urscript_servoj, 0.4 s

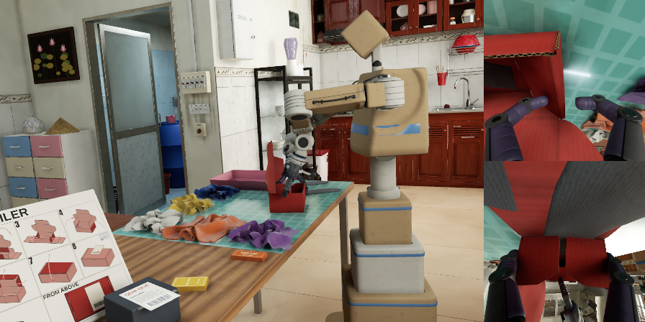R joints 67 43 -103 90 -26 17 -44, 378 -125 834, 2 74 -67, -100 4 0, 126, tips 0 -78 144, 0 71 147. L joints 89 3 -113 102 -71 -30 97, 397 83 866, 39 -2 -92, 4 100 0, 38, tips 0 23 122, 0 -31 130. Torso joints 537. Base. Camera 283 1731 1287, 16 -97 -16, -99 -15 -7
servoj([1.1644, 0.7592, -1.7904, 1.5768, -0.4584, 0.2949, -0.7664]) # right
rq_move(0) # right
set_thumb([0.000, -0.078, 0.144]) # right
set_index([0.000, 0.071, 0.147]) # right
servoj([1.5524, 0.0531, -1.9647, 1.7831, -1.2325, -0.5191, 1.6865]) # left
rq_move(179) # left
set_thumb([0.000, 0.023, 0.122]) # left
set_index([0.000, -0.031, 0.130]) # left
set_torso([0.537])
set_base([0.000, 0.000, 0.0000])

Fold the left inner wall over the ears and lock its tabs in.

servoj([1.1657, 0.7590, -1.7914, 1.5741, -0.4609, 0.2992, -0.7680]) # right
rq_move(17) # right
set_thumb([0.000, -0.062, 0.150]) # right
set_index([0.000, 0.051, 0.153]) # right
servoj([1.5497, 0.0531, -1.9671, 1.7799, -1.2313, -0.5209, 1.6845]) # left
rq_move(185) # left
set_index([0.000, -0.028, 0.130]) # left
set_base([0.000, 0.000, -0.0002])
